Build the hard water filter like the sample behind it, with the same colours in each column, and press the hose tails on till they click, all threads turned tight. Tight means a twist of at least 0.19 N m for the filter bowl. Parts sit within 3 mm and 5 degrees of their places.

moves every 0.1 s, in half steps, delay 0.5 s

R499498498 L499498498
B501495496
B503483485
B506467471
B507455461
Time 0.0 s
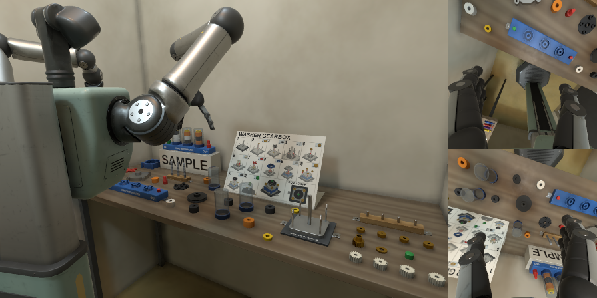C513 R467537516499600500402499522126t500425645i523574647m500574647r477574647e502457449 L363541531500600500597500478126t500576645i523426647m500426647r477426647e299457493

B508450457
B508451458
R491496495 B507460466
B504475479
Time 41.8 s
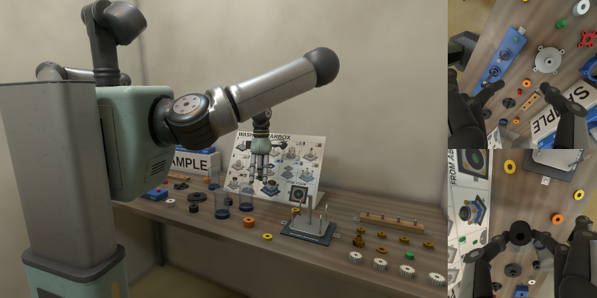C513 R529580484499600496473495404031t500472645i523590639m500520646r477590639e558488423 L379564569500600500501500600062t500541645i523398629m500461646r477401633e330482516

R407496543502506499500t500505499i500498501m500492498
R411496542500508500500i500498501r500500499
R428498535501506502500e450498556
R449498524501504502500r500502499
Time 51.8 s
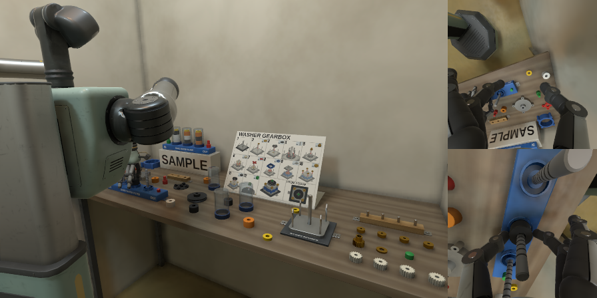C513 R390602542499600495479495402043t500467645i523584642m500528647r477583642e445501502 L317551547500600500446500584062t500541645i523398629m500461646r477401633e276473487

R504430500 L501530523504472500500
R512412502500502500500t500498500r500501499 L501538532506466500500
R535414507500504500500 L501542534506464500500
R562430513500508500500 L501540534506464500500
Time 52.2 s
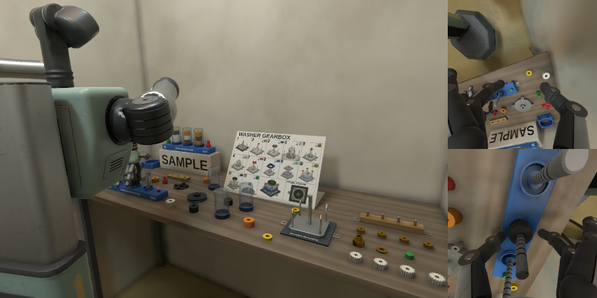C513 R390601541499600495479495402055t500462645i523599632m500535647r477598632e445500502 L317552548500600500445500584062t500541645i523398629m500461646r477401633e276473487

R583456522500508500500 L502540536507462501500e513512527
R595490525500508500500 L503538533509464501500
R601510525500508500500 L501542534508464499500e505530528
R600520525500508500500 L501542534507464497500e503538529
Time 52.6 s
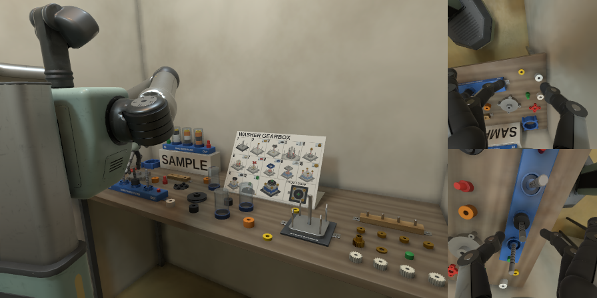C513 R391586542499600496478495402061t500460645i523602629m500538647r477602630e446491500 L317559554500600503428497570062t500541645i523398629m500461646r477401633e276476491

R598520526500508500500 L499542533507464497500
R597520524500508500500 L501538532507464497500e509532527
R600520525500508500500 L501538532507464497500e511538530
R600520525500508500500 L501540534507464497500
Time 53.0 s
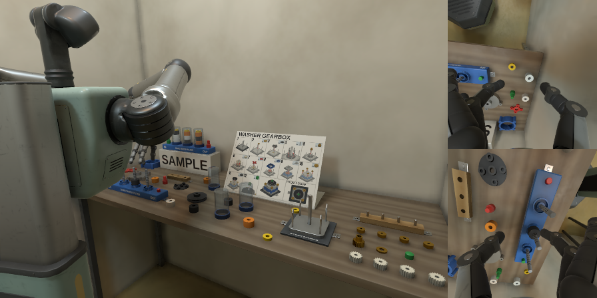C513 R410579548499600496472496404061t500460645i523602629m500538647r477603629e458485497 L317569562498600508412495547062t500541645i523398629m500461646r477401633e279480496

R600520525501508497500 L501542534509464496500
R595520525501508497500 L503540533509466496500e511538526
R597522524500508500500 L500542530509464496500e511542526
R597524524500508500500e519538505 L500544530508464494500
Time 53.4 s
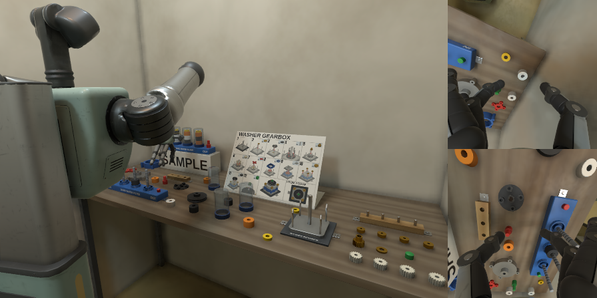C513 R431584554498600496466495406061t500460645i523602629m500538647r477603629e470488496 L317578571498599512402495520062t500541645i523398629m500461646r477401633e279487502

R592534522502508499500 L501544528508466494500
R585544521502508499500 L502544525508466494500e514542522
R560548514500508500500e497558514 L501538517507472495500e509540516
R531544507 L499530507505478496500
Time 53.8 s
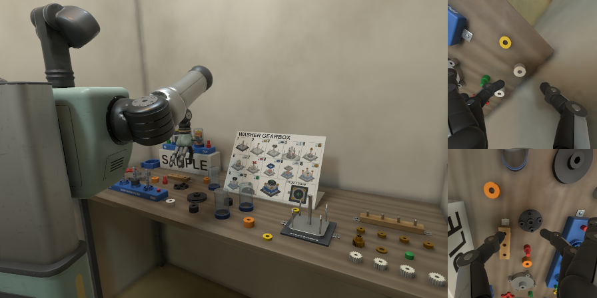C513 R453588561498600496461495408061t500460645i523602629m500538647r477603629e477492496 L317588579496599516400498492062t500541645i523398629m500461646r477401633e281495507

R513526499501502497500 L500514500504488498500
R505508496 L501502497
R500498496
hold
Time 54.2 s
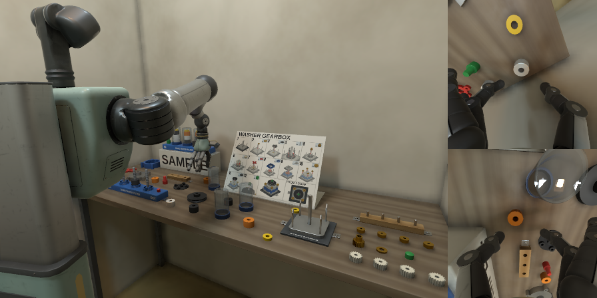C513 R472597566497600496455495411061t500459645i523602629m500538647r477603629e481500497 L317598586496598520406503466062t500541645i523398629m500461646r477401633e283502511

L503500497t500499500m500501500
L504510498t500495500m500505500
R498498496501500502500 L506524498
L506536498t500495500m500505500
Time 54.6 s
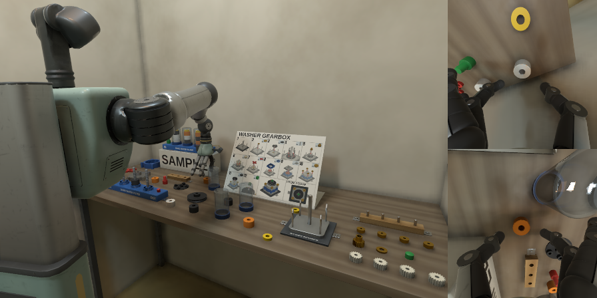C513 R475602567498600496453496412061t500459645i523602629m500538647r477603629e481506498 L317601587495597522409505459062t500541645i523398629m500461646r477401633e283506512

L506544498t500495500m500505500
R503500497 L503540497t500495500m500505500e506532508
L501528497t500495500m500505500e505528507
L501514497t500495500m500505500e504518505
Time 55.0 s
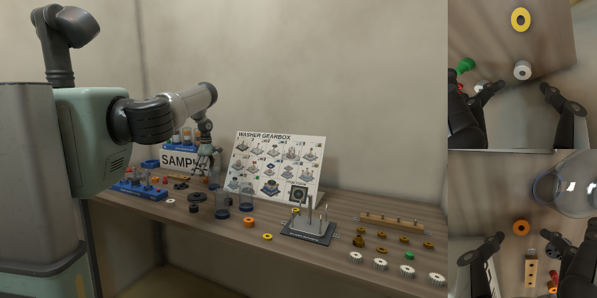C513 R475602567498600496453496412061t500459645i523602629m500538647r477603629e481506498 L317603587495597522409505459058t500539645i523398629m500464646r477401633e284506512

Lt500495500m500505500e507508506
Lt500495500m500505500
L501498497t500495500m500505500
Lt500494500m500505500
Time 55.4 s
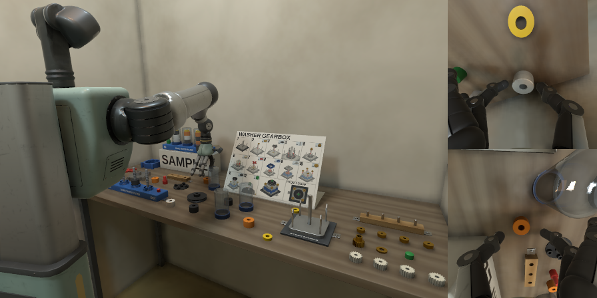C513 R475602567498600496453496412061t500459645i523602629m500538647r477603629e482506498 L318612587495598522409505459047t500533645i523398629m500469647r477401633e285511514

Lt500497500m500501500
L501496497t500495499i500500501m500507498r500497497
L507476495t500491497i500502502m500514495r500500499
L514450492t500487496i500506505m500521493r500503503
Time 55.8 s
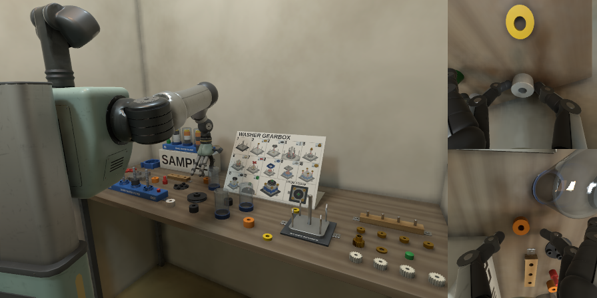C513 R475602567498600496453496412061t500459645i523602629m500538647r477603629e482506498 L318613587495597522409505459037t500529645i523398629m500475646r477401633e285513514

L540434477500496500500t500491497i500506505m500513496r500505504
L566432461500494500500t500495498i500506505m500508498r500505503
L583436454500494500500i500506505m500509498r500504503e524468511
L588442452500494500500t500493498i500507505m500511497r500504503e533468517
L592446451500494500500t500494499i500507504m500509498r500506503e543464521
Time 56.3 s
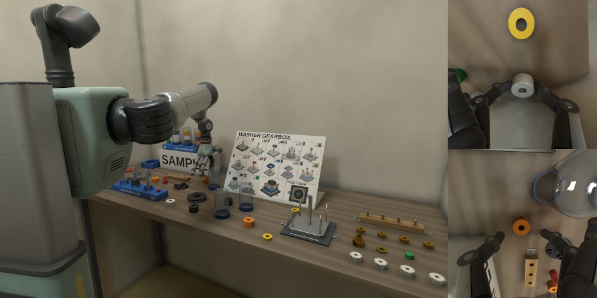C513 R475602567498600496453495412061t500459645i523602629m500538647r477603629e482506498 L318610587495597522409505459032t500526645i523399630m500477646r477403634e284513514

L590448451498494501500t500493498i500507504m500511497r500502501e553444519
L588448450498494501500t500495499i500507504m500508498r500501501e561432516
R500498496 L589446449500494500500i500507504r500504502e567428511
L591450449499494498500i500507504r500503502e569440510
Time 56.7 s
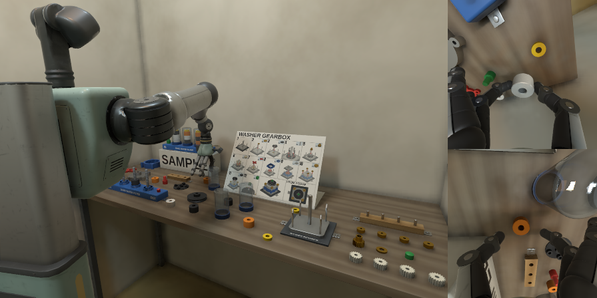C513 R475602567498600496453496412061t500459645i523602629m500538647r477603629e482506498 L332596579494597522411505455033t500527645i523406636m500477646r477408638e286506514

L588458450499494498500r500501500e572446507
L574476458500496500500r500501500e564462508
L550498470500496500500e548488510
L528506484r500503502
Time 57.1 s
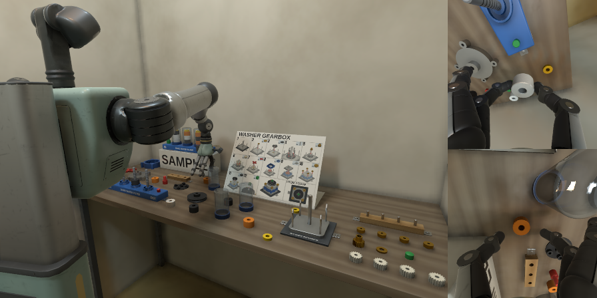C513 R475602567498600496453495412061t500459645i523602629m500538647r477603629e482506498 L352585568493597522413505451033t500527645i523414641m500477646r477411640e296495517

L508502494r500504502
Lr500503501
Lr500501500
Lr500501500
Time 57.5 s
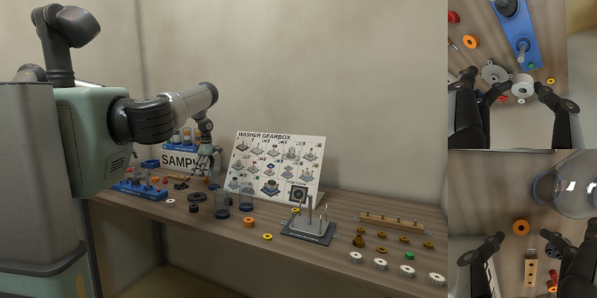C513 R475602567497600496453496412061t500459645i523602629m500538647r477603629e482506498 L369578558492597522415505448033t500527645i523420644m500477646r477415642e310482518

hold
hold
hold
hold
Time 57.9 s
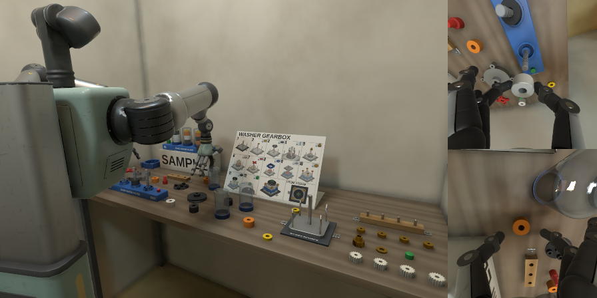C513 R475602567498600496454496412061t500459645i523602629m500538647r477603629e482506498 L371579557492597521415505447033t500527645i523420644m500477646r477419644e313482519

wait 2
L500498496
L503498492
L505500491
L504500490
L504500490
L504500490
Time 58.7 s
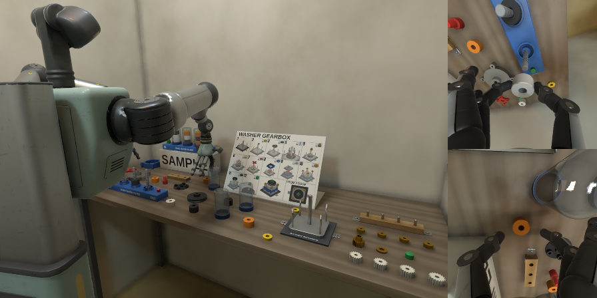C513 R475602567498600496453496412061t500459645i523602629m500538647r477603629e482506498 L371579557492597521415505447033t500527645i523420644m500477646r477420644e313482519

L506500489
L504500490
L504500490
L504500490
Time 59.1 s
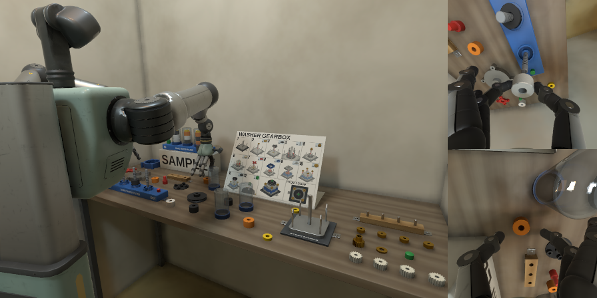C513 R475602567497600496453495412061t500459645i523602629m500538647r477603629e482506498 L372579556492597521415505447033t500527645i523420644m500477646r477420644e313482519

L505502491
L503504492
L502506495
L499506498
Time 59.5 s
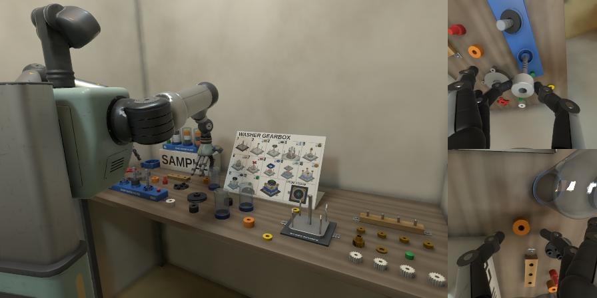C513 R475602567497600496453496412061t500459645i523602629m500538647r477603629e482506498 L373580554492597521415505447033t500527645i523420644m500477646r477420644e314482519

L497506499
L497504499
L499504498
L501506497
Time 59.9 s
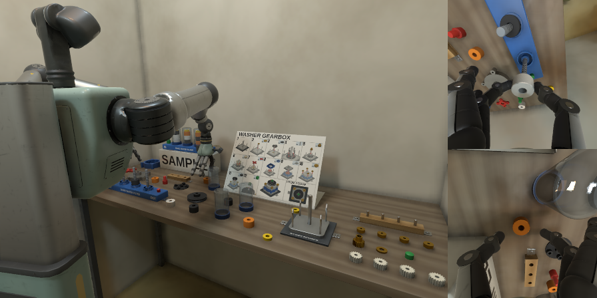C513 R475602567497600496453496412061t500459645i523602629m500538647r477603629e482506498 L374581553492597521415505447033t500527645i523420644m500477646r477420644e315483520

L501506497
hold
hold
hold
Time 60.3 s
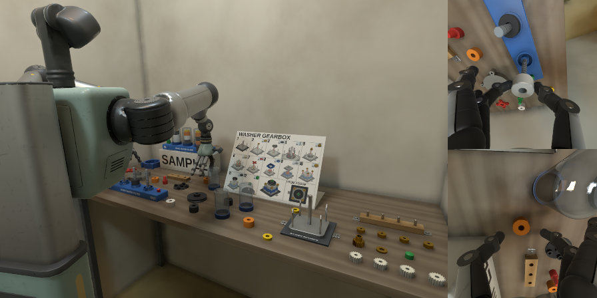C513 R475602567498600496453496412061t500459645i523602629m500538647r477603629e482506498 L374582553492597521415505447033t500527645i523420644m500477646r477420644e314484520

hold
hold
L498498496
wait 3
L499520498
L499544498
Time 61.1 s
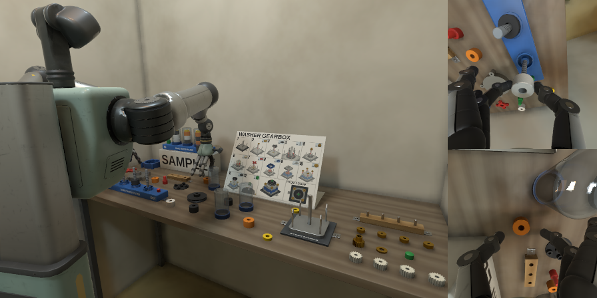C513 R475602567498600496453496412061t500459645i523602629m500538647r477603629e482506498 L374583553492597521415505447033t500527645i523420644m500477646r477420644e315484520

L499564498e516534517
L499570498e517538519
L499562498e516538517
L499544498
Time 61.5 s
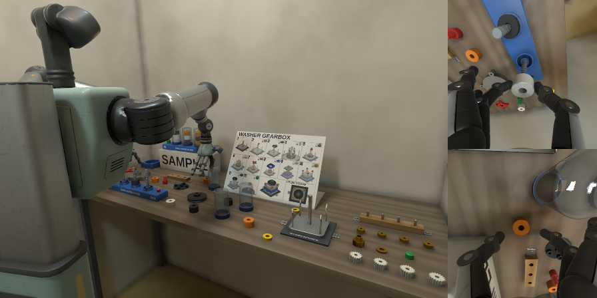C513 R475602567498600496453496412061t500459645i523602629m500538647r477603629e482506498 L374583553492597521415505447033t500527645i523420644m500477646r477420644e315484520

L498522496
L500506496500500500500
Lt500494498m500509497
Lt500495499m500508498
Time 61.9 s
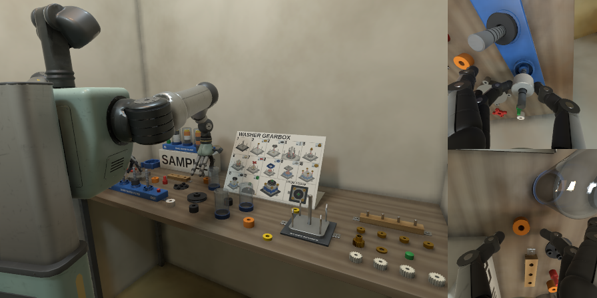C513 R475602567498600496453495412061t500459645i523602629m500538647r477603629e482506498 L374596553492597521415505447033t500527645i523420644m500477646r477420644e317491524

Lt500493498i500501500m500510497r500501500
Lt500495499m500508498
Lm500509498
Lt500498499i500499500m500504499r500499500
